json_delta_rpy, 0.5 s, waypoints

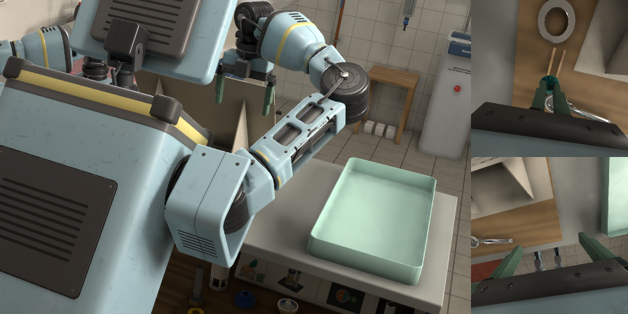R 482 -130 261, 0 0 -100, 0 -100 0, 110. L 534 311 90, 1 0 -100, 0 -100 0, 14. Base. Camera -877 -585 754, 87 29 -40, 37 -92 13

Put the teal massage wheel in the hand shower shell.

{"right": {"position": {"x": 0.0, "y": 0.0, "z": 0.1}}, "left": {"position": {"x": -42.2, "y": -41.7, "z": -1.3}, "rotation": {"roll": -0.2, "pitch": 0.2, "yaw": 0.0}, "grip": 0.09}, "base": {"forward": -0.2, "left": -0.2, "turn_left": 0.0}}
